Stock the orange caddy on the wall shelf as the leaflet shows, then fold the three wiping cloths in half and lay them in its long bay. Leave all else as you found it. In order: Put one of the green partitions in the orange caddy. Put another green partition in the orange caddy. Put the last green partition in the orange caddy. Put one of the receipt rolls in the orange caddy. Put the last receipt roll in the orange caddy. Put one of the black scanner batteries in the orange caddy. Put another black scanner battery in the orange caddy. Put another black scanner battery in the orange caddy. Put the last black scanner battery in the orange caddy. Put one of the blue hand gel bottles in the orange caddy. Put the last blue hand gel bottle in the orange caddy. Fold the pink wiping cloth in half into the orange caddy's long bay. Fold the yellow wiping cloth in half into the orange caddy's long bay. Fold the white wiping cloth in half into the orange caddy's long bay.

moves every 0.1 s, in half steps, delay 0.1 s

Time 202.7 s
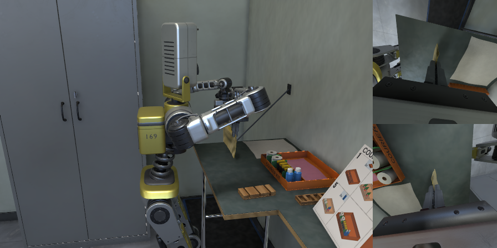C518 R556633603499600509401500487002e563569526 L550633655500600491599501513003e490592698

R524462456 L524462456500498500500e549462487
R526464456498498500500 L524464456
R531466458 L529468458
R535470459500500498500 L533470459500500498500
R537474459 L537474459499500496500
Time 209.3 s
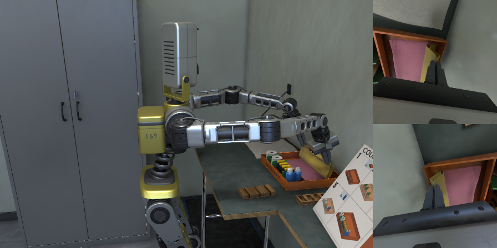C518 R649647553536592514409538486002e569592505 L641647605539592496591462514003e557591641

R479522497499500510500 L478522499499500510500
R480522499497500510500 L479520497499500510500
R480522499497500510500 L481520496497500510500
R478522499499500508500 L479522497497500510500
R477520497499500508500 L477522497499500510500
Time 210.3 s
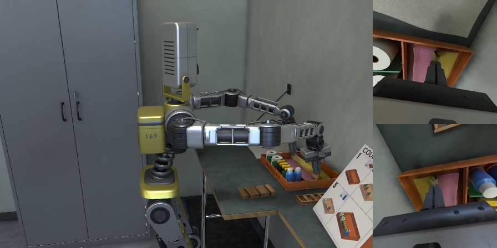C518 R637659552520597511403521485002e569595502 L630659603522597494597479515003e556595644

R475518497499500510500 L475518497499500510500
R475518497497500510500 L475518497499500510500
R477516497497500510500 L477516497497500510500
R482514498499500510500 L481512496499500508500
R486510498 L486510498499500506500
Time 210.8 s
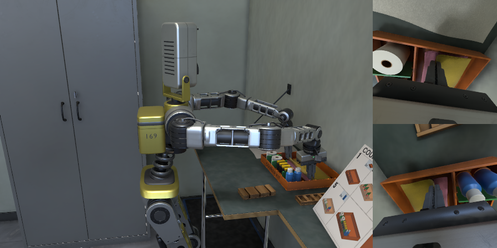C518 R631663551511599510402512485002e569597501 L623664602513599492598488515003e556597644

R492504499501500504500 L492506499
hold
hold
hold
R500500500500500498518 L500500500500500500518
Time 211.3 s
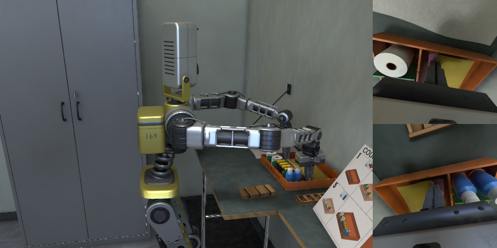C518 R629665551507599510401509485002e569598501 L621665602510599492598491515003e556598645

hold
hold
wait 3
L500498500
R500496500 L500494500
R500490500 L500490500
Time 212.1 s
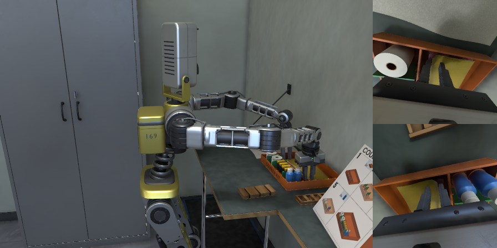C518 R629665551508599510402510485020e569598500 L621665602510599492598491515021e556598645

R500484500 L500484500
R500478500 L500478500
R500472500 L500472500
R500466500 L500468500
R500462500 L500462500
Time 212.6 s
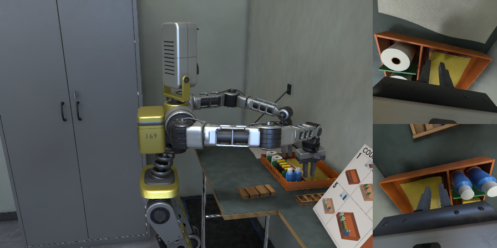C518 R629660551508599510402510485020e569595500 L621660602510599492598491515021e556596645

R500458500 L500458500
R500456500 L500456500
R498460500 L500460500
R500468500 L500468500
R500480500 L500478500
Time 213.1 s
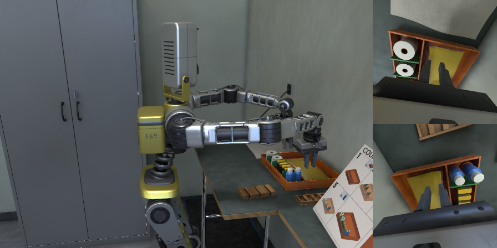C518 R629649551508599510402510485020e568590499 L621649602510599492598491515021e555590646

R500490502 L500490500
hold
L500500500
hold
L498498502
L493492509
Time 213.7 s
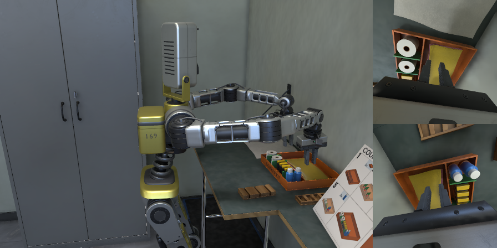C518 R629646551508599510402510485020e568589500 L621646602510599492598491515021e555589646

L484482518
L477474525500502500500
L472472532500508500508
L469480538502520502500
L471490540504528501509
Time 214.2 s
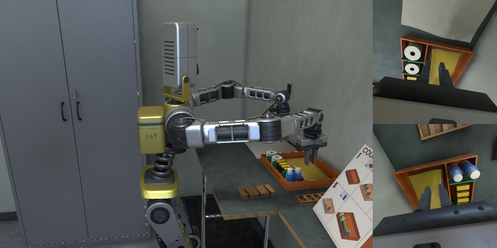C518 R629646551508599510402510485020e568589500 L617641607510599492599491512027e552586653

L476500533504532501500e480496533
L480504529502534502509e483496526
Re500494502 L480508529502534502500
L480508529504534501508
L480510529504534501500
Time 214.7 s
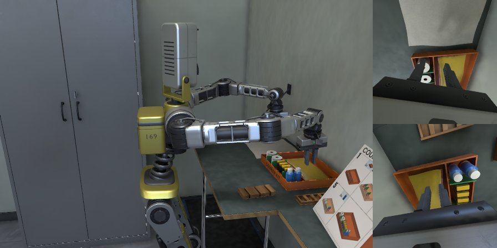C518 R629646551508599510402510485020e568589500 L610641617507599492598492483045e547585662

L481508527502534502508
L481508527502534500500
L481508527504534499508
L482508529504532501500
L480508529504532501509
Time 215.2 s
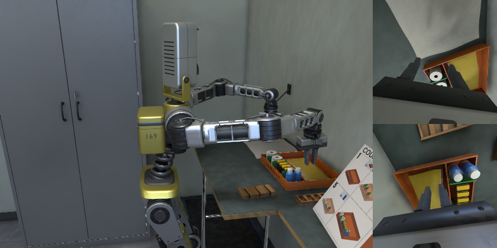C518 R629646551508599510402510485020e568588500 L605643624504600493588493452069e543587669

L480508529504534499500
L480508529502534500508
L482506529502534502500
L482508529504534501508
L482510529504534501500
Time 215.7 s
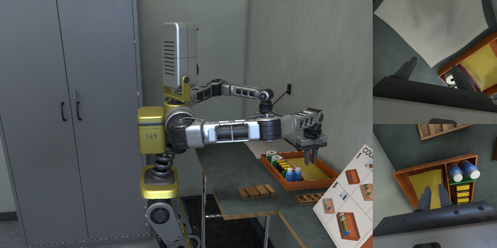C518 R629646551508599510402510485020e568588500 L599645632502600495568495427086e538588674

L482512529504532501507
L482514529502532502500
L480520529502534500507
L480528529502534500500
L482540529504532499500
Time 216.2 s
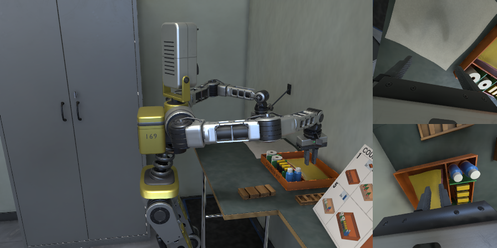C518 R629646551508599510402510485020e568588500 L594649640500600498542498409108e533590680

L483558524502528500500
L487568520500524500500e489518510
L490564515500518500500e493520507
L493550511502512500500e495520505
L493538509500508500500e499514504
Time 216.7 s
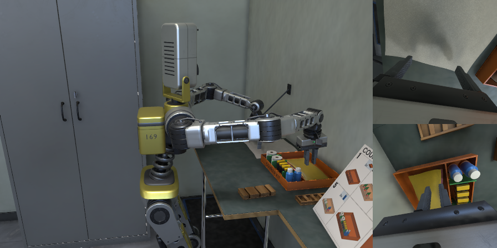C518 R629646551508599510402510485020e568588500 L590663646500600499518499402108e529595683

L495526507500506500500
L498510502
hold
hold
hold
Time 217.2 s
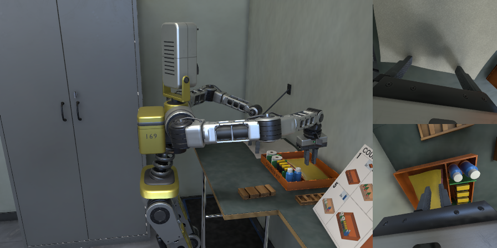C518 R629646551508599510402510485020e568588500 L589669647500600499514499401109e529597683

L500502500
L500504500
hold
hold
L500504500
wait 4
L498504498
L494504499
L486504498
L477506497
L471504496
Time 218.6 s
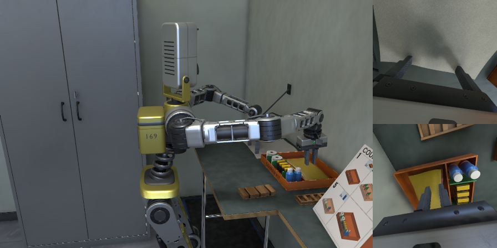C518 R629646551508599510402510485020e568588500 L588669647501600500513500401108e528597684

L465506497
L461506497
L459506495
L459506495
L459506495
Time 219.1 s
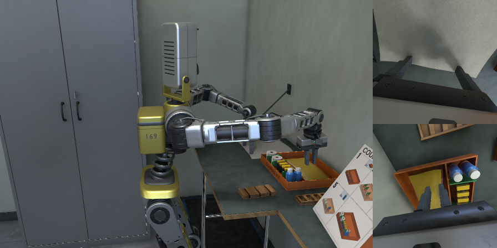C518 R629646551508599510402510485020e568588500 L580669646501600500513500401108e523597687

L457506496
L457508496
L457508496
L457508494
L457508494
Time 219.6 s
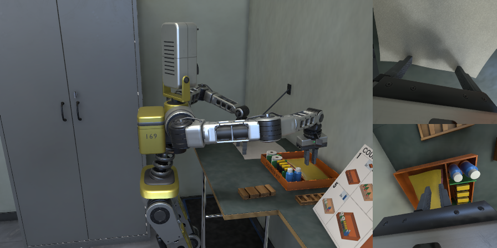C518 R629646551508599510402510485020e568588500 L571669644502600500513500401108e517598691

L455508494
L455508496
L455508496
L457506496
L457508494
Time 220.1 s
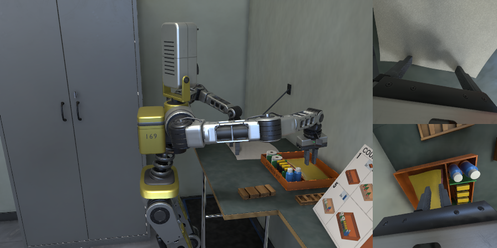C518 R629646551508599510402510485020e568588500 L561669643502600500513500401108e511598693

L457508494
L455506494
L455506496
L455506496
L459506495
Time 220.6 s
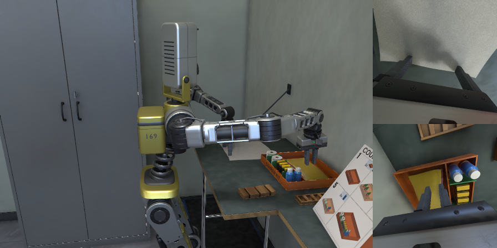C518 R629646551508599510402510485020e568588500 L551669642502600500513500401108e504598695

L463506495
L469506496
L475506497
L482506498
hold
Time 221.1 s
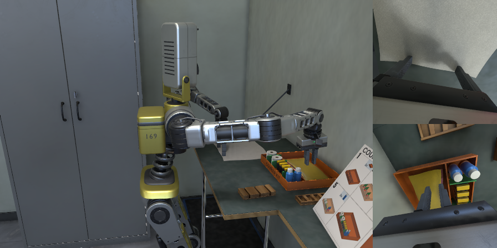C518 R629646551508599510402510485020e568588500 L544669641501600500513500401108e500599696

hold
hold
R494492501 L494496499
R488484502 L494484499
R480474503 L500466502498498500500
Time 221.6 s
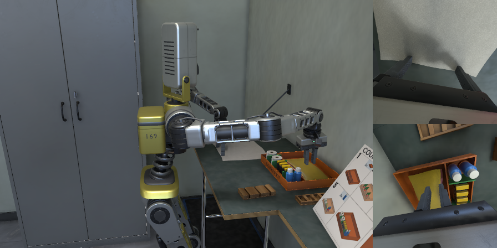C518 R628645551508599510402510485020e568588499 L542669640500600500513500401108e499599697

R475470507500500502503 L504454503500494500497
R464474521 L510462511500484502500
R454482534498500502505 L515478518498474502495
R452492545498500502500 L515490520498468502500
R452498549501500504504 L515494520498468502495
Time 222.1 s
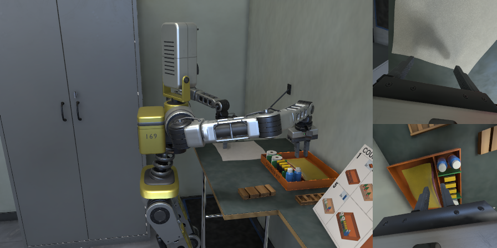C518 R619639556507599509401508485028e567584497 L544660643500600499528499404101e497597697

R454502549501502504500 L515496520498468502500
R454502547501502504503 L515498520498468502496
R454502549 L513498520500468500500
R454502549499500504504 L515498520500468500495
R454502549 L515498520498468502500
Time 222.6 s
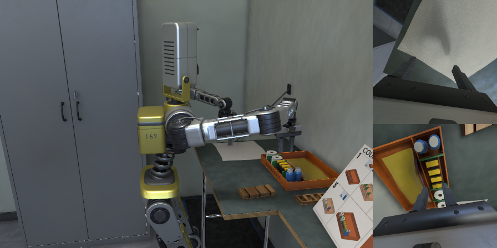C518 R606639569504599509401506486039e567582501 L548659649499600497555498417087e495597697

R452502549501500504504 L515498520498468502495
R454502547e502490530 L513498520498466502500
R454504547500500502504 L513496520498468502496
R454504549499500504500 L515496520500468500500
R456506550 L515498520500468500495
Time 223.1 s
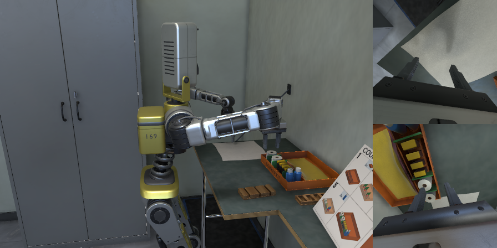C518 R593640582502600509401503486047e568580508 L552658654498600495578498437078e494597697

R460510550500500502500 L515498520498468502500
R462514551500500502503 L515498520498468502495
R465518555 L515498518498468502500
R469522557 L515496518498468502496
R475526554 L515496520500468500500
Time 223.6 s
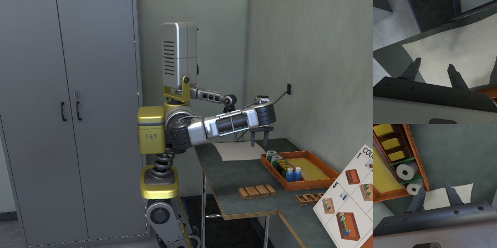C518 R582643596499600508401501486050e568581520 L556658660498600493593499464064e494597697

R477530554 L515496520500468500495
R479530555 L515498520498468502500
R479532555 L515498520498468502495
R481534553 L515500520498468502500
R480538549 L515504520498468500497
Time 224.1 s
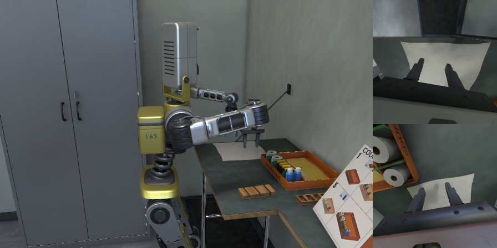C518 R576652611499600508401500486050e566586535 L560657665499600492600501494054e494597697

R487548536 L517518522500470500500e506496499
R493556521 L519534520500474502500e512498498
R497554508 L516546512e516504500
R498546502 L513548508500496500500e514508498
R500534500 L509538505e510506499
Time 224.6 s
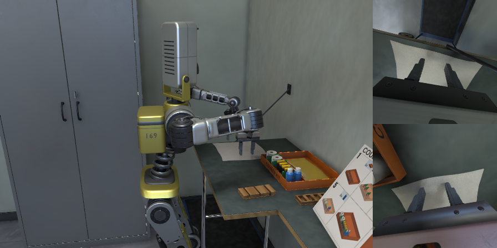C518 R574665618499600508401500486050e563594544 L564665670499600491599502515051e497597697

R500524500 L504528503
R500514500 L502514500
hold
L500504500
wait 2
L500500500
L502496500
